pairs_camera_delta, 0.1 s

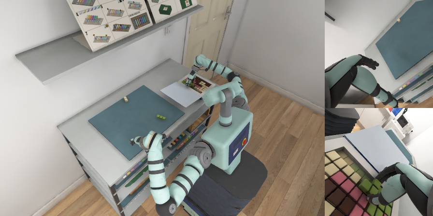R 228 -197 1660, -3 66 75, -68 54 -50, 39, tips 12 14 104, 18 66 105, 3 66 105. L -114 210 1072, -3 67 74, 79 47 -39, 81, tips 13 10 103, 18 -89 104, 3 -90 105. Base. Camera 1134, 3 -67 -74

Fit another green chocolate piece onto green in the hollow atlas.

R: position x=+0 y=+0 z=+0 grip=-15 thumb thumb_x=+1 thumb_y=+4 thumb_z=+0 index index_x=+0 index_y=-3 index_z=-1 middle middle_x=+0 middle_y=-2 middle_z=-1 | base forward=+0 left=+0 turn_left=+0.0
